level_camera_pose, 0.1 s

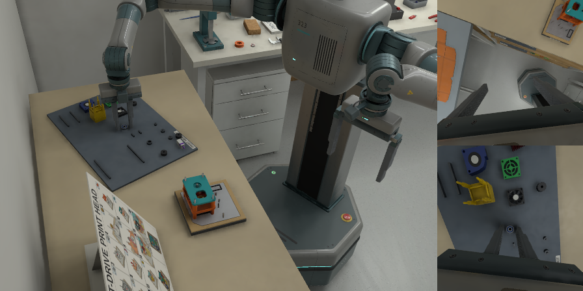R -280 1019 1260, 0 100 1, 94 0 34, 34. L 374 792 860, 0 100 0, -74 0 67, 128. Base. Camera 1043, 3 66 75, 100 -4 0
R430755565500600501594500534034 L594698465500600500426500567128 B500500500

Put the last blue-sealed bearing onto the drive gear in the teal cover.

R430755565500600501594500534000
